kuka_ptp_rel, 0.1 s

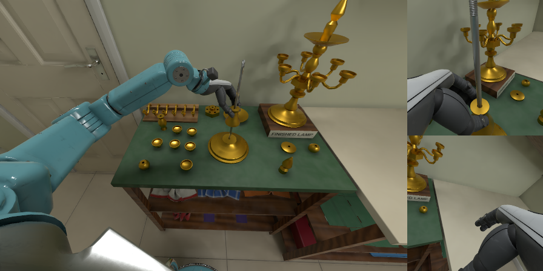R joints 117 76 -73 129 79 -98 75, 447 -332 295, 5 12 -99, 91 -42 0, 96, tips 15 -12 123, 21 106 124, 4 106 125. L joints 71 43 -48 104 68 -64 56, 581 118 185, -7 -59 -81, -99 10 1, 18, tips 16 -30 124, 24 -62 125, 6 -64 125. Torso joints 235. Base. Camera 171 34 489, 63 30 -72, 43 -90 0

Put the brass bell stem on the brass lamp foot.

L: PTP_REL {A1 -2.47, A2 0.04, A3 -0.53, A4 -0.59, A5 -1.31, A6 2.43, A7 -1.00}
L: GRIP(3.2)
